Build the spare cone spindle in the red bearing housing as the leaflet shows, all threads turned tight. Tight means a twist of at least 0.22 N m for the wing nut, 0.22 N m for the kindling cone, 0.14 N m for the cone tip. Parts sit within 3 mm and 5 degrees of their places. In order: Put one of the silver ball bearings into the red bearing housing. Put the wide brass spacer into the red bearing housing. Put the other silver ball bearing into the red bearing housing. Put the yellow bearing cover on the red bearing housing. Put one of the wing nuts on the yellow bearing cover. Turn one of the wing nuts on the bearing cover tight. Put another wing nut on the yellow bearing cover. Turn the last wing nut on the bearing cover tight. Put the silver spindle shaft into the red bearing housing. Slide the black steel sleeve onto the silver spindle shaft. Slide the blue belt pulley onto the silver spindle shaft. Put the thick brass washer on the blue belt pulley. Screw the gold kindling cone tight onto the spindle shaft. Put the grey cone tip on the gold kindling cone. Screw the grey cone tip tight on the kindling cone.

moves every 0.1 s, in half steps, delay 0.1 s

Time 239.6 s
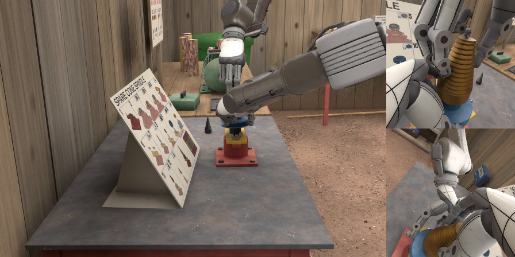C516 R532562566500600500480500402041t514522634i525579636m507579635r489543571e587452629 L533584565526570567591505460043t512487633i525405635m507451567r489453560e571523445

R502500498500412498500e461566484 Lt492450484
R502500498500396498500e453590483 Lt492450484
R502500500500386498500e450606478 Lt492450484
R502500500500382498500e449614464 Lt492450484
R500500500500384500500e456594440 Lt492450484
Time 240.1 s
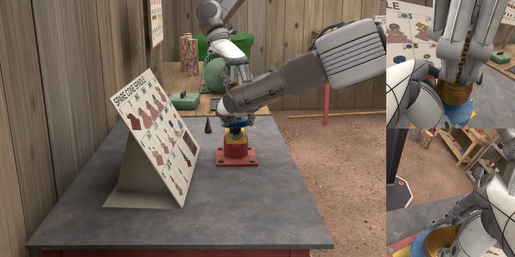C516 R532563566499600501561501421043t514520634i525579636m507580635r489543571e578467625 L533584565526570567591505460043t512487633i525405635m507451567r489453560e571522445

R500500498500384500500 Lt492450484
R501498494500384498500t500502500 Lt492450484
R503498493500388498500t500503500 Lt492450484
R503498493500424498500 Lt492450484
R503498495500466500500 Lt492450484
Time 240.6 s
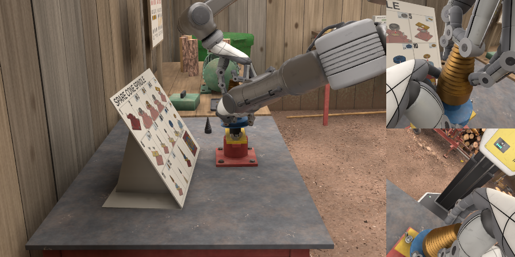C516 R532563567500600500599500511044t513519634i525579636m507580635r489543571e570480605 L533584565526570567591505460043t512487633i525405635m507451567r489453560e571522445

R504500497500492500500t501505499 Lt492450484
Lt492450484
Rt501504499i500497499m500499500 Lt492450484
R504500497498502500500t500502500i500494500m500496501 Lt492450484
R504498497498504500500t500501500m500496500 Lt492450484
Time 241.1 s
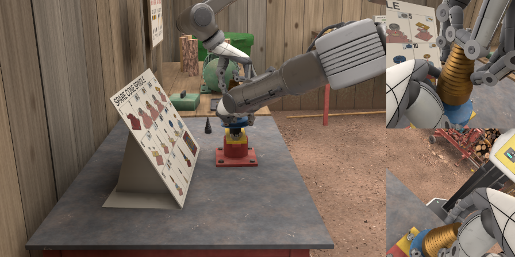C516 R532563566499600501599501514041t514520634i525576635m507578635r489543571e570480604 L533584565526570567591505460043t512487633i525405635m507451567r489453560e571522445

R504498499498508500500i500495500m500495500 Lt492450484
R504500499498514500500i500494500m500494500 Lt492450484
R502500500498528500500i500493500 Lt492450484
R502500500500546500500i500499500m500495500 Lt492450484
R502500502500578500500t501508499i499496499m499498499e507504554 Lt492450484
